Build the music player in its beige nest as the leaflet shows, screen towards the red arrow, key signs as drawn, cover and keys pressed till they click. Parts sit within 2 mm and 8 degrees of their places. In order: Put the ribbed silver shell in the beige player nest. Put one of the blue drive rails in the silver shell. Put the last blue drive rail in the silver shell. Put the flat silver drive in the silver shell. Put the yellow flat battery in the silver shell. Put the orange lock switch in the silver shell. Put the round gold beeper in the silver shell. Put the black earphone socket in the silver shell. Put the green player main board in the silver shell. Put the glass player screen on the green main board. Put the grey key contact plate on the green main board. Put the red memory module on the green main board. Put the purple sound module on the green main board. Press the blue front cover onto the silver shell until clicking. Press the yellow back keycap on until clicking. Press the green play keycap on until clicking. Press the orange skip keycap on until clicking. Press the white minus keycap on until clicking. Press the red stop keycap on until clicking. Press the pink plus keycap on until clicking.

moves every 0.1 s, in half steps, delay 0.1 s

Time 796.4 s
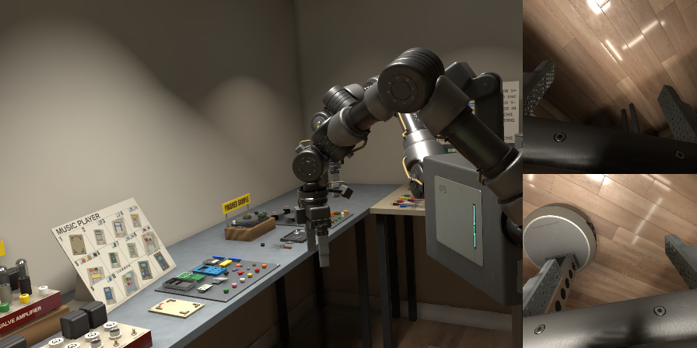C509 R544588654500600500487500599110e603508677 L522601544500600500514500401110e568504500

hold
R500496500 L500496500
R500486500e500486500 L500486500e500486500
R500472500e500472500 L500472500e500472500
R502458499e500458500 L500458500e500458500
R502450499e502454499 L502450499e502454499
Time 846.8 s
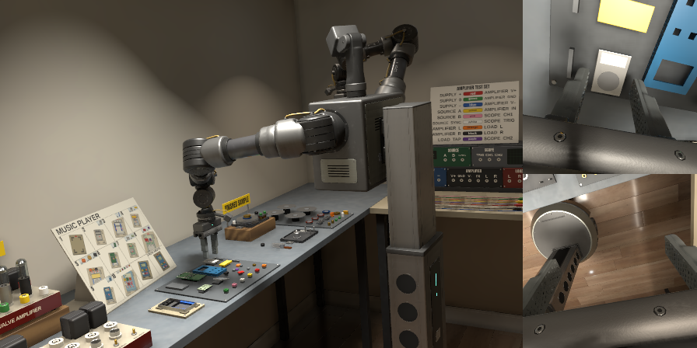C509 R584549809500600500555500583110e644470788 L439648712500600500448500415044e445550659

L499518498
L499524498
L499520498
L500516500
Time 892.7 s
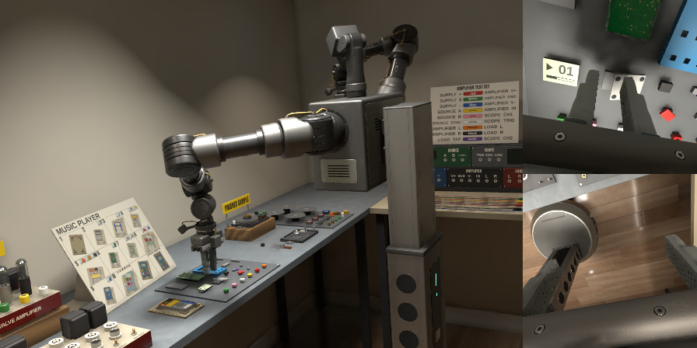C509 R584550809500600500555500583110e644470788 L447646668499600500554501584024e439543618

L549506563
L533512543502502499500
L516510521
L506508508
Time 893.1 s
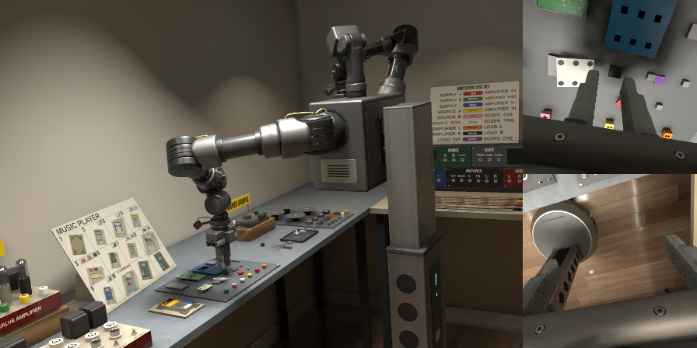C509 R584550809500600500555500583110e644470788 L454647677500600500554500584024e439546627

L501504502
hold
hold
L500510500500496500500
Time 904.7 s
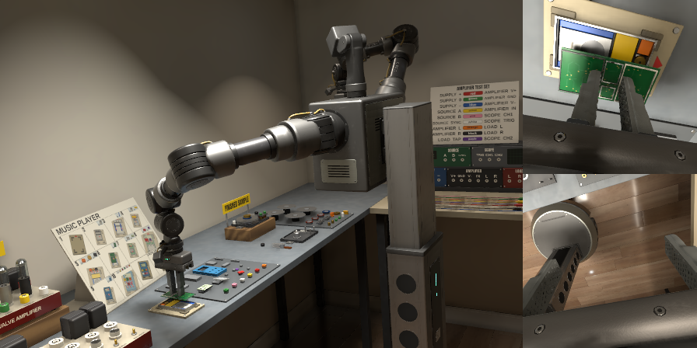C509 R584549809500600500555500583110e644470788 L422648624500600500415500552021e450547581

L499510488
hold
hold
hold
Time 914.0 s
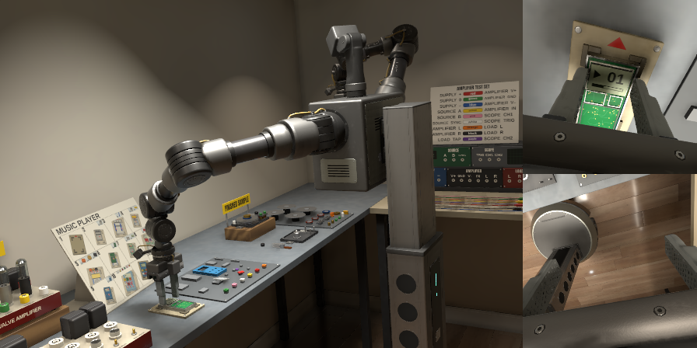C509 R584550809500600500555500583110e644470788 L416650624500600500551500586047e447545585

L529476541503450508500
L544490559504434509500
L558500577502426511500
L566500588502424513500
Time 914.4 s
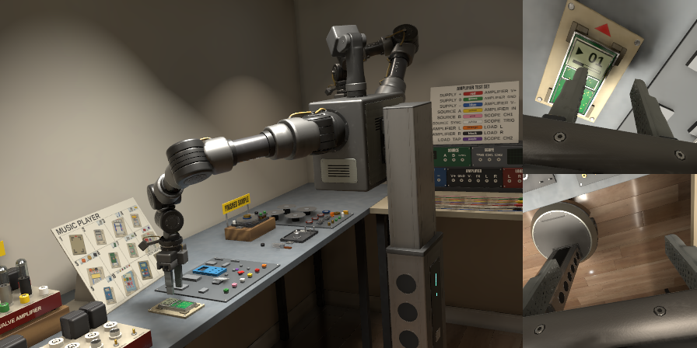C509 R584549809500600500555500583110e644470788 L423645632494600501517500599047e447545585

L570500591501426512500e470514578
L571500592499424513500e464512601
L570498591498424511500e465512624
L571500590497424509500e467496649
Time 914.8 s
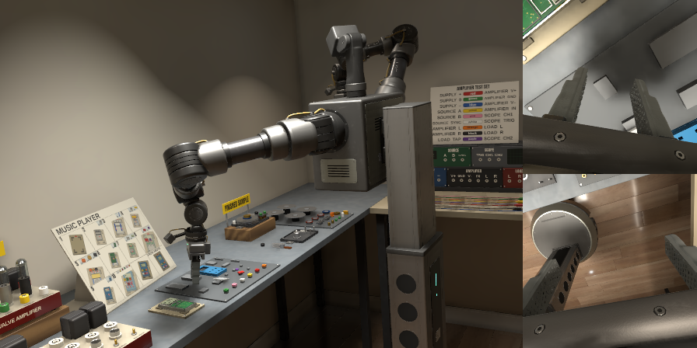C509 R584549809500600500555500583110e644470788 L435645648487599497473500596047e443547597

L567502580494424509500e476484667
L557506568491426508500e488480659
L544512548493432507500e501490629
L530516531494444506500e508504591
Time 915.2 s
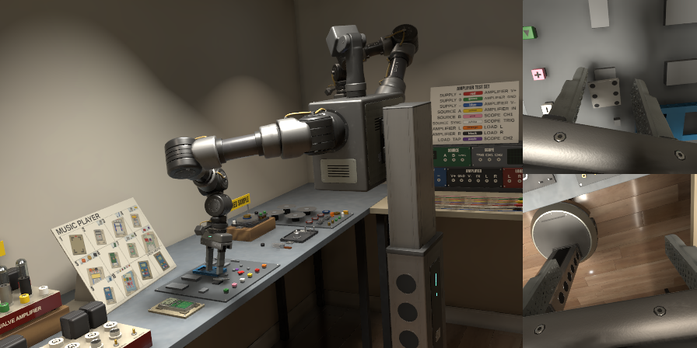C509 R584550809500600500555500583110e644470788 L448646664484598486430499571047e439546627

L514514514495462503500
L506510506498480501500
hold
L502502499500498500500
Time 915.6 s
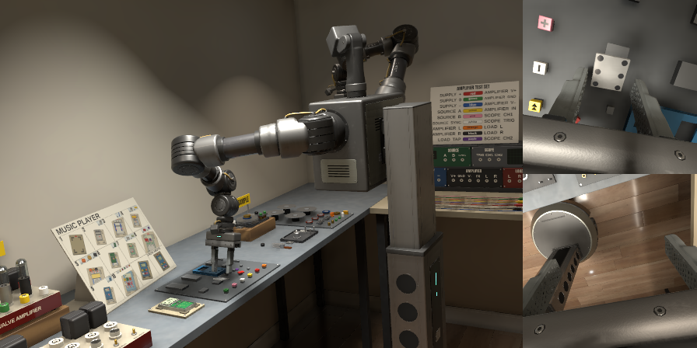C509 R584549809500600500555500583110e644470788 L452649668486597478413499549047e440547640

hold
hold
hold
L498510497498500501500
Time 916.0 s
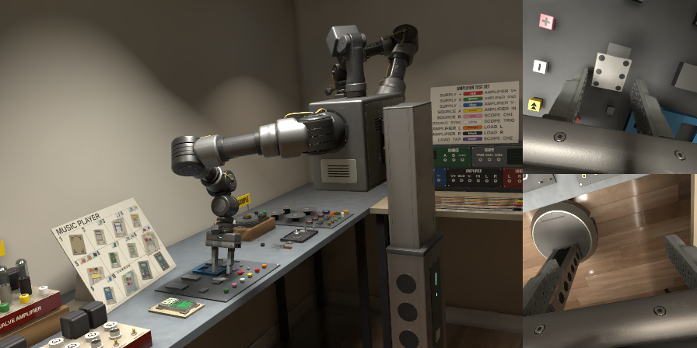C509 R584550809500600500555500583110e644470788 L452649668487597478412499548047e440547640

L497518495497500502500
L497522495
L498518497
L498514497
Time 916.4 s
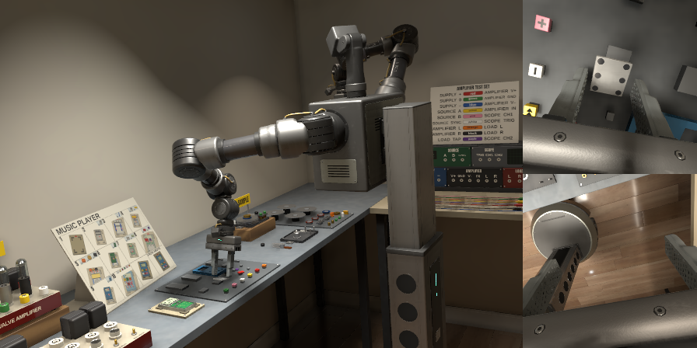C509 R584550809500600500555500583110e644470788 L452652667486596477412499548047e440549641

L498508497
L499504498
hold
L500500500500500500490
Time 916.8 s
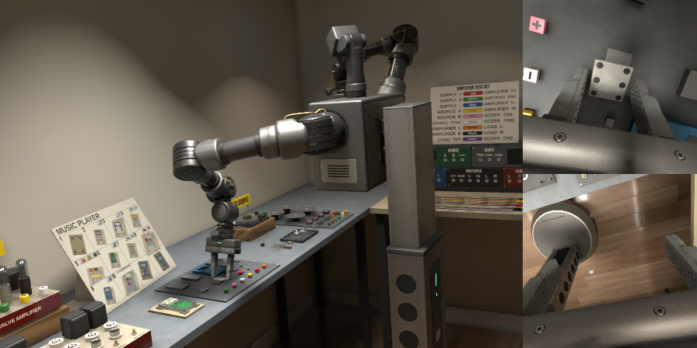C509 R584549809500600500555500583110e644470788 L451654667486596476412499548047e440550640

hold
L500500500
hold
L500500500500500500497
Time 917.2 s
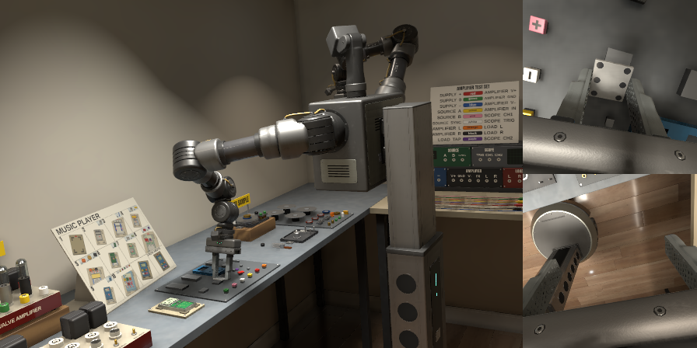C509 R584550809500600500555500583110e644470788 L451654667486596476412499548038e440550640

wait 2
L500490500
L501480497
L495468489503502498500
L488466472505502497500
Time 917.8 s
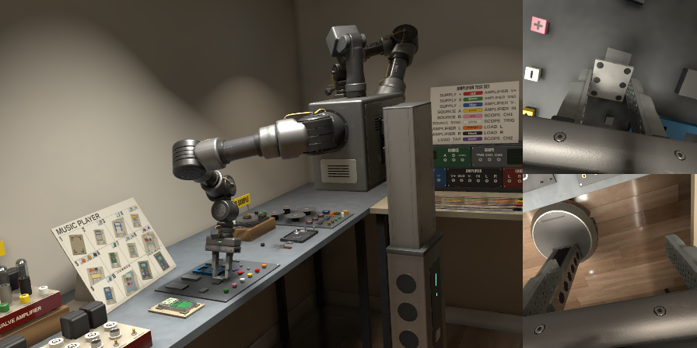C509 R584550809500600500555500583110e644470788 L451652667486596477412499548037e440549640

L475468444508502494500
L465478418512502492500
L452488395513502491500e509474343
L447496379513502491500
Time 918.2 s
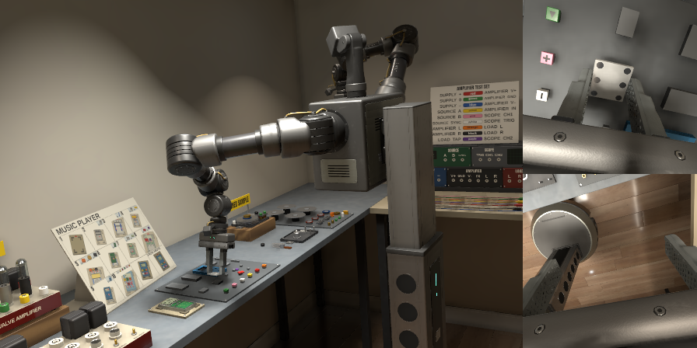C509 R584550809500600500555500583110e644470788 L446646655489598483413499550037e439543615

L444500372512502492500
L445502373513502494500
L451506386513502494500
L456510402514502493500e553512395
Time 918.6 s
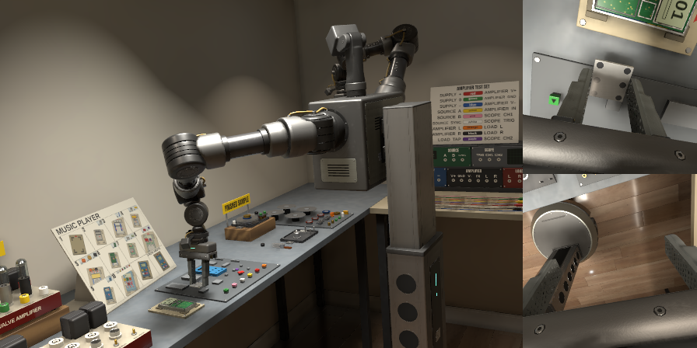C509 R584550809500600500555500583110e644470788 L436646633494599490414500551037e445541591

L467516426512502492500
L479520449508502494500
L488516474505502497500
L496510491503500498500
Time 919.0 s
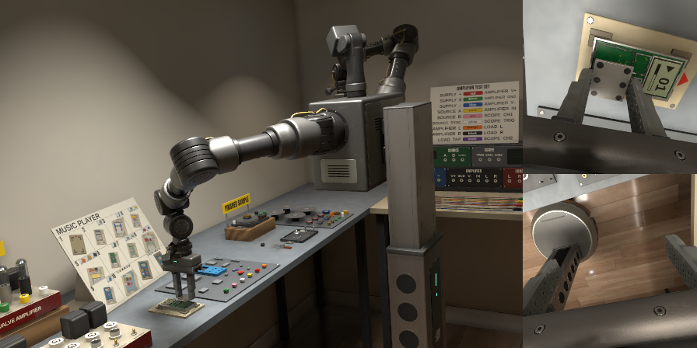C509 R584549809500600500555500583110e644470788 L429648617499600499414500552037e453543575

hold
hold
hold
L498504501
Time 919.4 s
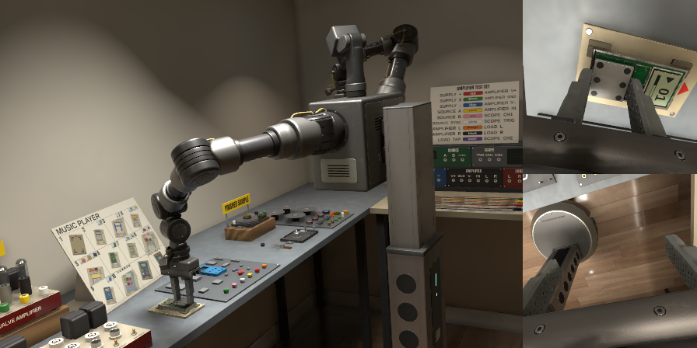C509 R584550809500600500555500583110e644470788 L428650616500600500414500552037e453544574

L498508501
L498510501
L500508500
L500506500
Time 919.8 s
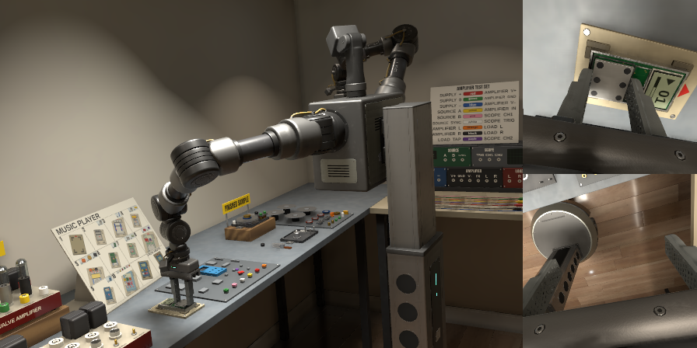C509 R584550809500600500555500583110e644470788 L428651616500600500414500552037e453544575

L502504499
hold
L500502500
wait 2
L500502500500500500505
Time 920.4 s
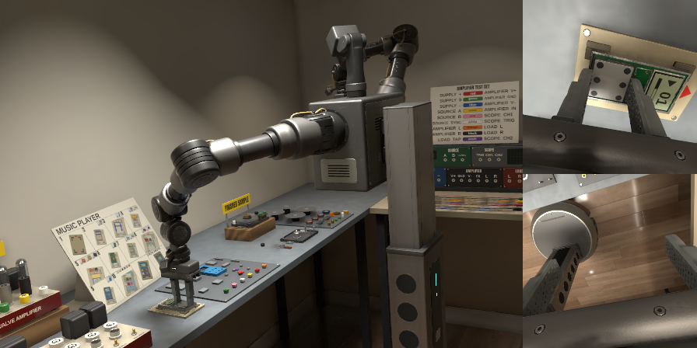C509 R584550809500600500555500583110e644470788 L428652616500600500414500552037e453544575

hold
hold
hold
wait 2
L500492500
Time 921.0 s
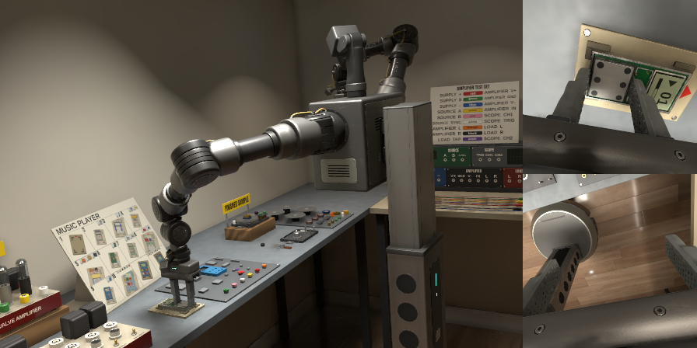C509 R584550809500600500555500583110e644470788 L428652616500600500414500552042e453544575

L501482502
L506470513500492500500
L518464527500482500487
L533474553500468500500
